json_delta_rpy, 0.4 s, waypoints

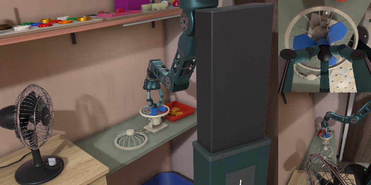R 580 -3 929, -12 -2 -99, -98 -16 12, 23, tips 0 -20 151, 17 10 152, -18 11 152. Base. Camera -799 524 1549, 89 -29 -34, -33 -94 -9

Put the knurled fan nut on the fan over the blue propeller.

{"arm": {"position": {"x": 0.0, "y": 0.0, "z": 0.9}, "rotation": {"roll": 0.2, "pitch": 0.2, "yaw": 1.9}, "grip": 0.17, "thumb": {"thumb_x": 0.0, "thumb_y": -1.1, "thumb_z": 0.0}, "index": {"index_x": 1.0, "index_y": 0.0, "index_z": 0.0}, "middle": {"middle_x": -1.0, "middle_y": 0.0, "middle_z": 0.0}}, "base": {"forward": 0.1, "left": 0.0, "turn_left": 0.0}}
